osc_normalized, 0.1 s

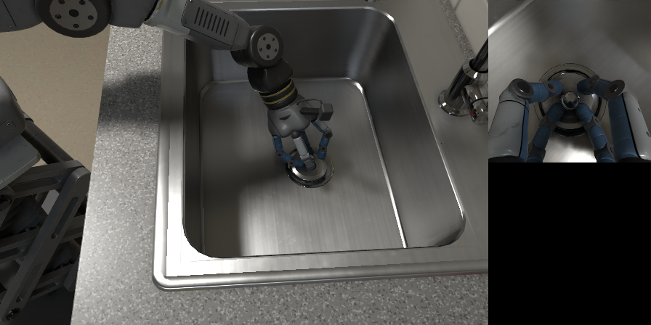R 422 -471 26, 1 -60 -80, -72 55 -43, 25, tips 0 -20 122, 20 0 122, 0 19 121, -18 0 121. Camera -2 -660 709, 42 34 -85, 66 -75 3

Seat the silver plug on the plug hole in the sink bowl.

[-0.006, 0.020, 0.048, 0.000, 0.000, 0.000, 0.01, 0.000, -0.026, 0.006, 0.016, 0.000, 0.006, 0.000, 0.019, 0.006, -0.011, 0.000, 0.006]
